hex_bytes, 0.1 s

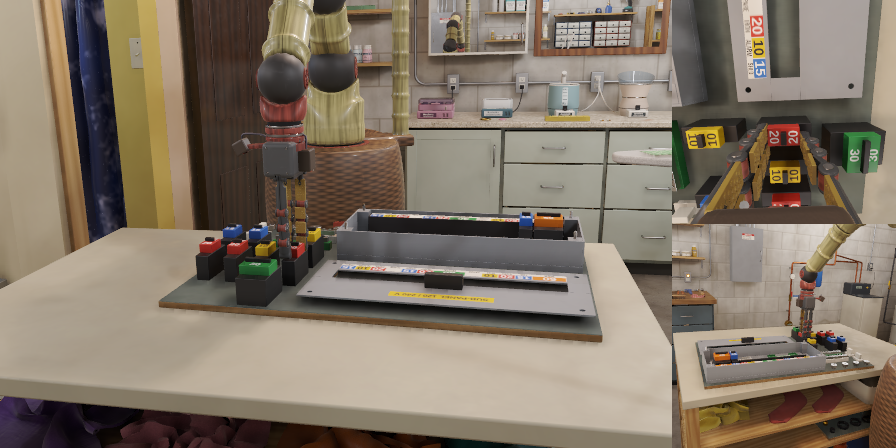R -88 332 1165, 0 100 0, -26 0 -97, 39. Camera 410, -1 25 97, 100 3 0

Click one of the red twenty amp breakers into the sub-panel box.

8028037A9800800800C5E
